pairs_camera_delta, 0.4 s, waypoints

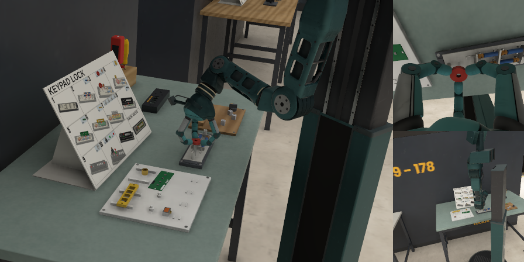R -3 39 1621, -11 91 39, 79 -16 59, 30, tips 0 -23 135, 20 12 135, -20 12 135. Base. Camera 744, 9 -91 -40

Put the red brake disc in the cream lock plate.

position x=-2 y=+17 z=+8 rotation rx=-0.1 ry=+0.1 rz=+0.3 grip=-14 thumb thumb_x=+0 thumb_y=+3 thumb_z=-1 index index_x=-3 index_y=-6 index_z=-3 middle middle_x=+3 middle_y=-5 middle_z=-3 | base forward=+0 left=+0 turn_left=+0.0
